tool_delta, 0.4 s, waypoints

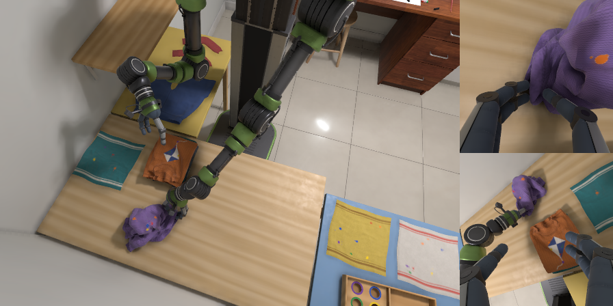R -274 783 415, -2 87 -50, -74 32 59, 92, tips 0 -55 145, 12 54 147, -12 54 147. L -231 1053 173, -25 89 -38, -94 -13 31, 20, tips 0 19 146, 12 -19 147, -12 -18 147. Base. Camera 1081, 1 91 40, 100 -1 0

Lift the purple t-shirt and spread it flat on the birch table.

R500500500500500500501t500500500i500501500m500500500 L500500502500500500483t500491500i500509500m500509500 B500500500
